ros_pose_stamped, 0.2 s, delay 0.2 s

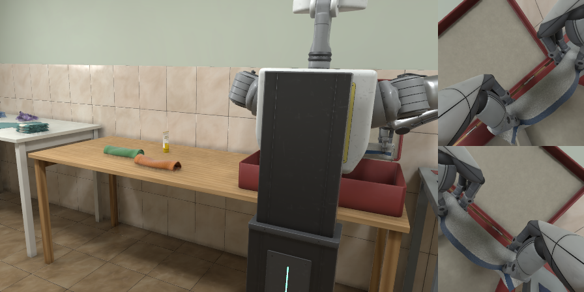R 636 -229 218, 16 0 -99, 98 11 16, 12, tips 15 28 134, 26 55 136, 6 56 138, -12 55 133. L 636 -62 219, 16 1 -99, -98 13 -15, 11, tips 15 -30 135, 27 -56 136, 8 -58 138, -12 -54 132. Base. Camera -940 -137 518, 89 40 -22, 42 -91 3
right_pose: {position: {x: 0.6361, y: -0.2290, z: 0.2177}, orientation: {x: 0.663, y: 0.744, z: 0.053, w: 0.060}}
right_gripper: {position: 0.0116}
right_thumb: {thumb_x: 0.0149, thumb_y: 0.0281, thumb_z: 0.1343}
right_index: {index_x: 0.0261, index_y: 0.0554, index_z: 0.1361}
right_middle: {middle_x: 0.0061, middle_y: 0.0564, middle_z: 0.1380}
right_ring: {ring_x: -0.0117, ring_y: 0.0551, ring_z: 0.1325}
left_pose: {position: {x: 0.6364, y: -0.0618, z: 0.2187}, orientation: {x: -0.657, y: 0.750, z: -0.048, w: 0.061}}
left_gripper: {position: 0.0110}
left_thumb: {thumb_x: 0.0151, thumb_y: -0.0298, thumb_z: 0.1349}
left_index: {index_x: 0.0267, index_y: -0.0560, index_z: 0.1363}
left_middle: {middle_x: 0.0078, middle_y: -0.0579, middle_z: 0.1385}
left_ring: {ring_x: -0.0118, ring_y: -0.0545, ring_z: 0.1322}
base: {forward: 0.0000, left: 0.0000, turn_left: 0.000}

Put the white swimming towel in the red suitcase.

right_pose: {position: {x: 0.6703, y: -0.2407, z: 0.1839}, orientation: {x: 0.662, y: 0.737, z: 0.093, w: 0.106}}
right_gripper: {position: 0.0001}
right_thumb: {thumb_x: 0.0209, thumb_y: 0.0762, thumb_z: 0.1123}
right_index: {index_x: 0.0179, index_y: 0.0277, index_z: 0.1215}
right_middle: {middle_x: 0.0051, middle_y: 0.0384, middle_z: 0.1280}
right_ring: {ring_x: -0.0112, ring_y: 0.0466, ring_z: 0.1284}
left_pose: {position: {x: 0.6720, y: -0.0724, z: 0.1852}, orientation: {x: -0.650, y: 0.747, z: -0.093, w: 0.105}}
left_gripper: {position: 0.0001}
left_thumb: {thumb_x: 0.0216, thumb_y: -0.0790, thumb_z: 0.1118}
left_index: {index_x: 0.0174, index_y: -0.0282, index_z: 0.1219}
left_middle: {middle_x: 0.0049, middle_y: -0.0381, middle_z: 0.1271}
left_ring: {ring_x: -0.0112, ring_y: -0.0460, ring_z: 0.1281}
base: {forward: 0.0000, left: -0.0001, turn_left: 0.000}
